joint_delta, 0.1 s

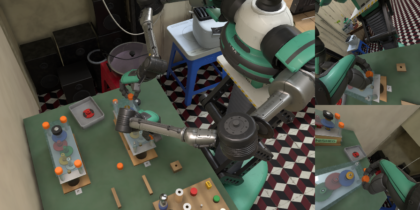R joints 71 44 -90 118 39 -106 125, 427 -167 142, 1 1 -100, 61 -79 -1, 15, tips 16 31 124, 24 62 125, 5 61 125, -10 43 56, -22 42 51. L joints 85 23 -101 72 125 -82 -105, 427 37 143, -1 -1 -100, 85 53 -1, 15, tips 15 -31 124, 24 -61 125, 6 -62 125, -10 -43 56, -22 -42 51. Torso joints 325. Base. Camera 664 627 1085, -26 -58 -77, -91 41 0

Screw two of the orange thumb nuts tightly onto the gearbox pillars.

R497485504488503478520501t501499500i500501500m500501500r500500500l500500500 L501490500490495486487501t500500500i500499500m500499500r500500500l500500500 B500500500
